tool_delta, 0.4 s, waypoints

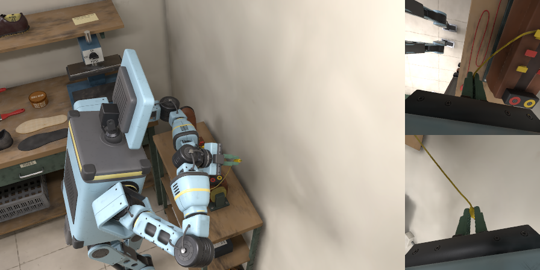R 120 1095 912, 85 43 29, 4 -62 79, 11. L -47 1470 1078, 0 100 0, 93 0 38, 2. Base. Camera 1617, 0 73 69, 100 0 0

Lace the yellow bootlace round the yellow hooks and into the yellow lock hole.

R457522478491492494489 L507531424500500500498 B500500500
